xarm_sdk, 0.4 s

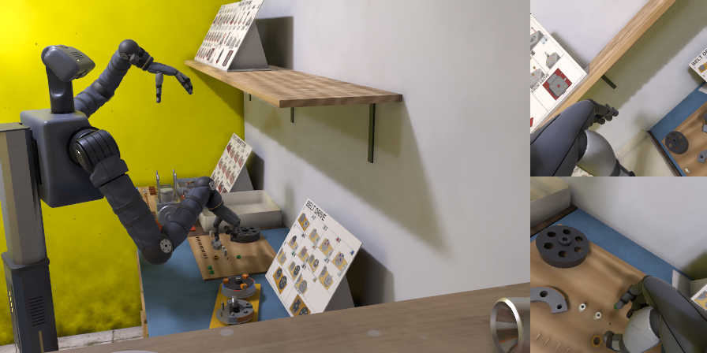R 516 -174 888, -10 21 -97, 92 -36 -17, 23, tips 15 20 124, 15 74 126, 7 43 74, -10 40 66, -21 39 59. L 470 71 1373, 25 -5 -97, -85 46 -24, 96, tips 15 12 123, 21 -106 124, 4 -106 125, -13 -107 122, -28 -104 102. Camera -460 -1789 1609, 56 79 -26, 81 -58 -1
right.set_servo_cartesian([516.1, -173.6, 887.6, -170.2, -8.8, 67.0])
right.set_gripper_position(204)
right.move_thumb(15.2, 20.3, 124.5)
right.move_index(14.8, 73.7, 125.9)
right.move_middle(6.6, 43.0, 74.4)
right.move_ring(-9.7, 40.1, 66.1)
right.move_little(-21.4, 38.9, 59.5)
left.set_servo_cartesian([469.6, 70.8, 1373.0, -165.8, 3.9, -117.4])
left.set_gripper_position(850)
left.move_thumb(15.1, 12.0, 123.1)
left.move_index(21.1, -105.7, 124.2)
left.move_middle(4.0, -106.3, 125.3)
left.move_ring(-12.5, -106.8, 121.6)
left.move_little(-28.2, -104.4, 102.2)

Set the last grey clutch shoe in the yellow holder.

right.set_servo_cartesian([546.0, -85.3, 877.5, -170.7, -1.9, 69.4])
right.set_gripper_position(206)
right.move_thumb(15.3, 20.3, 124.5)
right.move_middle(6.6, 43.1, 74.6)
right.move_ring(-9.7, 40.1, 65.3)
right.move_little(-21.1, 39.4, 59.1)
left.set_servo_cartesian([469.4, 70.9, 1372.9, -165.8, 3.8, -117.4])
